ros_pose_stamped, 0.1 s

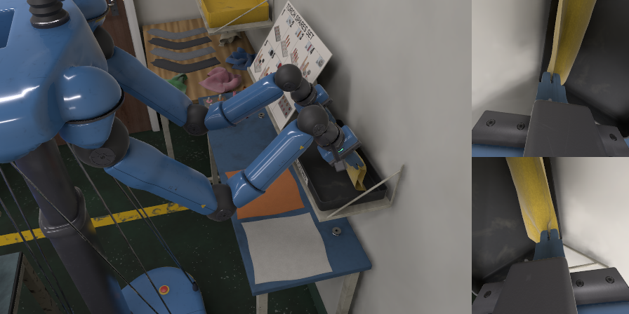R 701 -221 398, 63 -4 -78, 77 -5 63, 2. L 716 -23 397, 63 -4 -78, -78 5 -63, 2. Base. Camera 182 -937 1196, 18 71 -68, 96 -28 -4
right_pose: {position: {x: 0.7013, y: -0.2211, z: 0.3981}, orientation: {x: 0.687, y: 0.645, z: 0.231, w: 0.243}}
right_gripper: {position: 0.0024}
left_pose: {position: {x: 0.7165, y: -0.0228, z: 0.3968}, orientation: {x: -0.645, y: 0.688, z: -0.242, w: 0.229}}
left_gripper: {position: 0.0025}
base: {forward: 0.0000, left: 0.0000, turn_left: 0.000}

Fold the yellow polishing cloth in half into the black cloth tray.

right_pose: {position: {x: 0.6904, y: -0.2209, z: 0.3898}, orientation: {x: 0.689, y: 0.646, z: 0.226, w: 0.236}}
right_gripper: {position: 0.0000}
left_pose: {position: {x: 0.7059, y: -0.0215, z: 0.3885}, orientation: {x: -0.647, y: 0.690, z: -0.237, w: 0.221}}
left_gripper: {position: 0.0000}
